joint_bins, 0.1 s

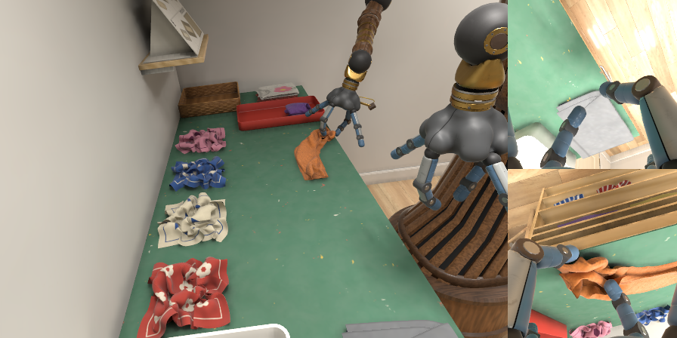R joints 70 50 -134 108 14 -59 42, 517 -172 29, 39 9 -92, 78 51 38, 59, tips 0 -39 179, 146 0 157, 0 39 179, -146 0 158. L joints 94 61 -99 108 60 -91 30, 503 556 239, 0 0 -100, -97 -24 0, 35, tips 0 27 179, 146 0 157, 0 -27 179, -146 0 158. Torso joints 560. Base. Camera 855 1029 644, -1 -85 -52, -99 7 -10

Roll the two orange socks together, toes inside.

125 128 132 126 138 128 126 69 128 126 130 130 128 126 128 131 130 126 128 126 128 128 128 128 128 128 128 46 128 128 128 128 128 128 128 128 128 128 128 128 128 128 128 128
